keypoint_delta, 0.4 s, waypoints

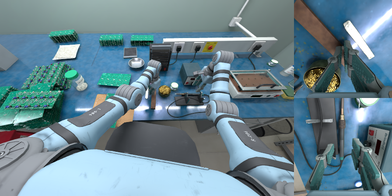R 331 499 412, -2 99 12, 1 -12 99, 40. L 39 579 423, 0 100 -1, -72 1 69, 4. Camera 608, 0 84 54, 100 0 0

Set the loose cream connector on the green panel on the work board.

R501501501499499499499499499 L502481503501500490495500496
